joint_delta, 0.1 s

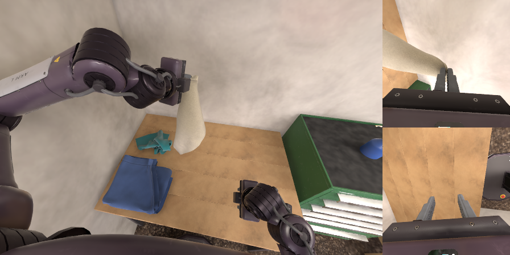R joints -30 12 -12 139 -30 -91 -43, 324 -137 1016, 30 -1 -96, -96 0 -30, 50. L joints 93 51 -69 130 -71 -42 52, 550 103 1353, 88 -24 -40, 39 -9 92, 4. Torso joints 897. Base. Head 9 49. Camera 136 27 1604, 65 9 -76, 15 -99 1

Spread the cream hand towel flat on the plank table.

R496493509500500504489500 L503489497495494496504496 B477457496
